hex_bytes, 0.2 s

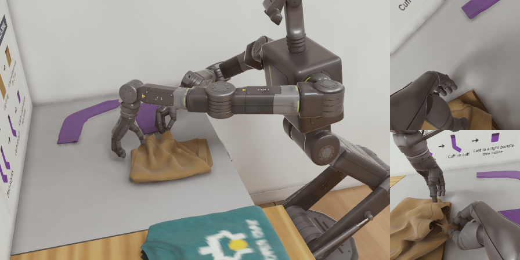R -152 901 1555, 1 72 -70, -100 2 1, 0, tips 18 46 121, 23 58 127, 5 54 125, -13 48 122, -27 50 110. L -270 900 1459, 36 93 8, 91 -37 20, 62, tips 15 -8 124, 21 -85 126, 4 -86 125, -13 -86 122, -27 -86 110. Base. Camera 1746, -3 50 87, 100 5 0

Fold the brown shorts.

7FC8027FE800800800FFF8008008008008008008008008008008008008008008008147F087580080080055C8008008008007F28018007F48018007F48007FD7EC7FF800800800
